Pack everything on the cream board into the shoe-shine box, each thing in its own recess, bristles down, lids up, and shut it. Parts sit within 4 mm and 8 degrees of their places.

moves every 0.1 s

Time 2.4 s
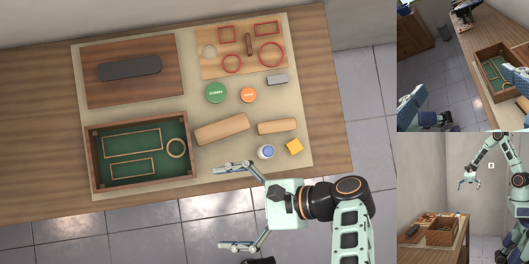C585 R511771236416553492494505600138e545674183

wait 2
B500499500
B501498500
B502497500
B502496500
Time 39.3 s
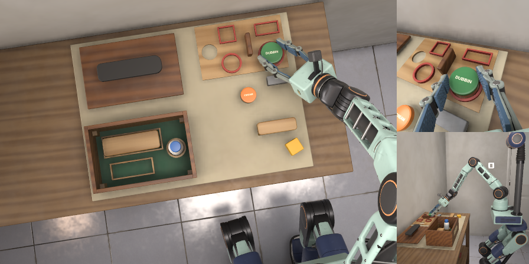C585 R551839334447563558574500567056e592725242

hold
hold
R500501499499500500511
hold
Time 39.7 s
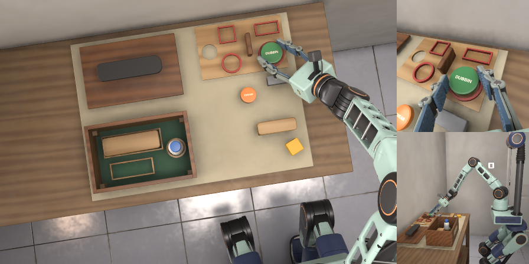C585 R551840334447563557574501567063e592725242

R500500500500500500500
hold
hold
hold
R500495500
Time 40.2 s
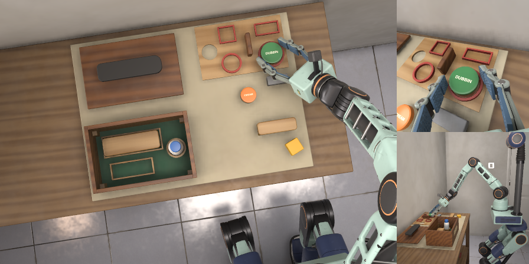C585 R551839334447563557574500567067e592725242

R500490499
R496485493
R491482484500500500493
R485484473
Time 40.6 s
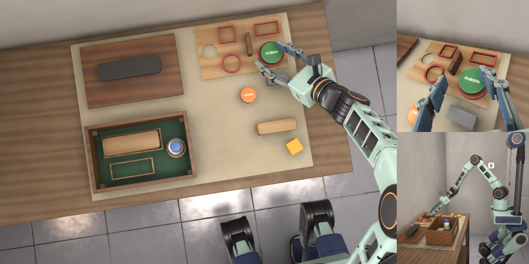C585 R549832329448563557574500567062e590720237

R480489465
R477494461
R478497461
R481501465499500500500
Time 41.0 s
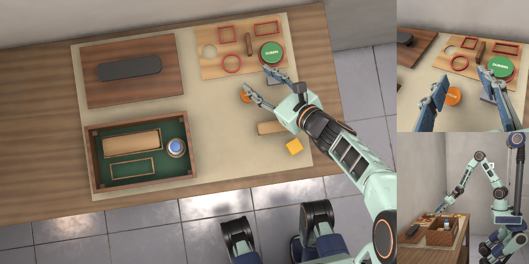C585 R539830312448563558574500567060e584712228

R485505473
R490508483499499500500
R496509492
R498506497
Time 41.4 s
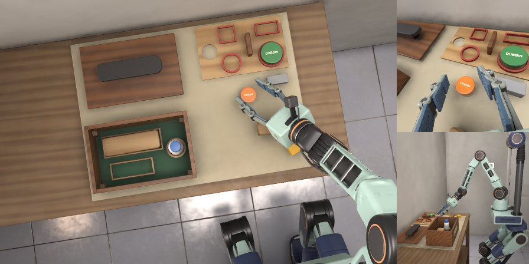C585 R536833306448564557574501567060e581710226

hold
hold
hold
R500506500
R500512499
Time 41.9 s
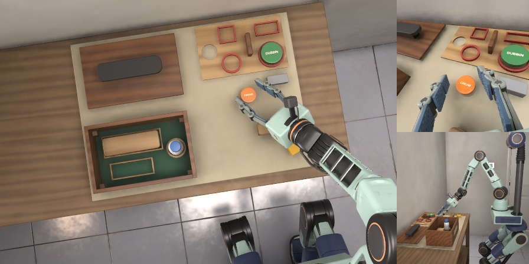C585 R536834305448564557574501567060e581711228

R500514500
R500513500
R499510500
R499507500
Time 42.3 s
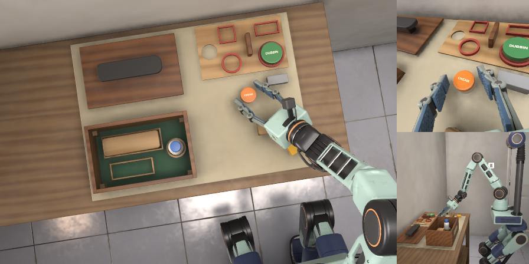C585 R535840305447564557574501568060e581715233

R500503500
hold
hold
R500500500500500500460
R500501500500500500460
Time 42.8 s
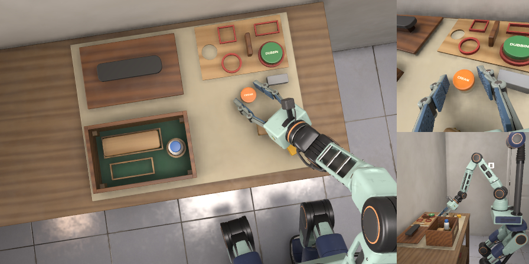C585 R535840305447564557574501568058e581715233

R500501500500500500460
R500500500500500500460
R500500500500500500460
hold
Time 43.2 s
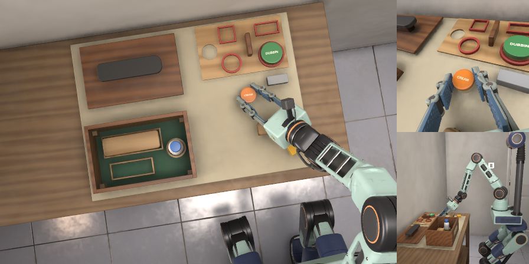C585 R535841305447564557574501568040e581715233

hold
hold
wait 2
R500495500
R500489501
